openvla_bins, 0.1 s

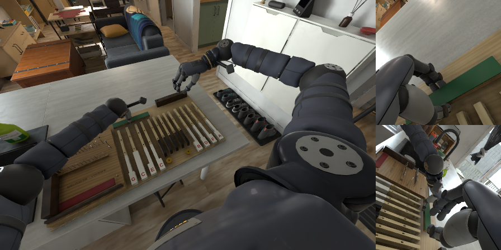R -26 -145 579, -41 66 63, -86 -5 -51, 13, tips 15 33 125, 24 61 125, 7 61 125, -10 41 66, -22 39 60. L -304 -29 724, -2 59 81, 49 71 -51, 25, tips 15 -27 124, 24 -67 125, 7 -67 126, -10 -41 57, -22 -40 53. Base. Camera 1500, 0 -62 -79

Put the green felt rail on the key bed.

128 128 128 128 128 128 34 128 128 128 128 128 128 128 128 128 128 128 128 128 128 128 122 127 119 128 128 128 27 128 128 128 128 128 128 128 128 128 128 128 128 128 128 127 128 128 128
